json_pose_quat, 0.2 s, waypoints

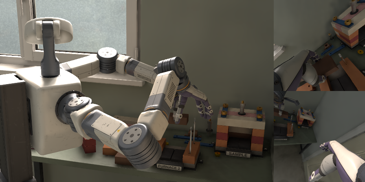R 420 -381 373, 0 0 -100, 100 0 0, 96, tips 15 -12 123, 21 106 124, 4 106 125, -13 107 122, -28 104 102. L 666 19 200, -1 0 -100, -73 -68 0, 48, tips 15 -15 124, 24 -77 125, 7 -77 125, -10 -42 56, -22 -41 51. Base. Camera -459 -1431 896, 50 81 -30, 85 -53 0
{"right": {"position": [0.420, -0.381, 0.373], "rotation": [0.000, -0.708, -0.707, 0.000], "gripper": 0.096, "thumb": [0.015, -0.012, 0.123], "index": [0.021, 0.106, 0.124], "middle": [0.004, 0.106, 0.125], "ring": [-0.013, 0.107, 0.122], "little": [-0.028, 0.104, 0.102]}, "left": {"position": [0.666, 0.019, 0.200], "rotation": [0.001, 0.916, -0.401, -0.003], "gripper": 0.048, "thumb": [0.015, -0.015, 0.124], "index": [0.024, -0.077, 0.125], "middle": [0.007, -0.077, 0.125], "ring": [-0.010, -0.042, 0.056], "little": [-0.022, -0.041, 0.051]}, "base": [0.000, 0.000, 0.000]}

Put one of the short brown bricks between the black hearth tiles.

{"left": {"position": [0.671, 0.018, 0.145], "rotation": [-0.001, 0.916, -0.400, 0.000], "gripper": 0.033, "thumb": [0.019, -0.057, 0.111], "index": [0.022, -0.056, 0.120], "middle": [0.005, -0.056, 0.119], "ring": [-0.011, -0.043, 0.056], "little": [-0.021, -0.041, 0.051]}}
